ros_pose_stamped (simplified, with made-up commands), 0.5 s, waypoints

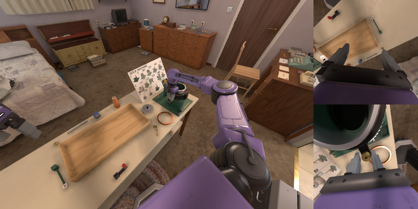R 585 -464 903, 0 0 -100, -100 -6 0, 34. L 509 268 1150, 0 0 -100, 45 89 0, 94. Base. Head -32 47. Camera 118 -42 1484, 58 -36 -73, -53 -85 0
right_pose: {position: {x: 0.5851, y: -0.4643, z: 0.9028}, orientation: {x: -0.727, y: 0.686, z: 0.000, w: 0.000}}
right_gripper: {position: 0.0337}
left_pose: {position: {x: 0.5088, y: 0.2680, z: 1.1501}, orientation: {x: 0.232, y: 0.973, z: 0.001, w: 0.000}}
left_gripper: {position: 0.0940}
base: {forward: 0.0000, left: 0.0000, turn_left: 0.000}
head: {pan: -0.558, tilt: 0.818}

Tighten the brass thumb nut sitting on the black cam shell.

right_pose: {position: {x: 0.5845, y: -0.4639, z: 0.9032}, orientation: {x: -0.730, y: 0.683, z: 0.001, w: 0.000}}
right_gripper: {position: 0.0000}
left_pose: {position: {x: 0.5088, y: 0.2679, z: 1.1499}, orientation: {x: 0.232, y: 0.973, z: 0.001, w: 0.000}}
base: {forward: 0.0000, left: 0.0000, turn_left: -0.001}
